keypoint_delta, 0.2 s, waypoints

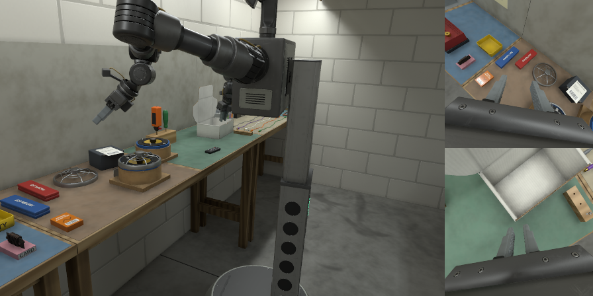R 16 396 1930, -19 93 32, 74 -7 66, 20. L -399 227 1057, -70 71 -3, -4 0 100, 50. Base. Camera 531, 1 29 96, 100 -3 0

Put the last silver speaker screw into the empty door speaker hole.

R537509533515505498516502497 L500500500 B500500500
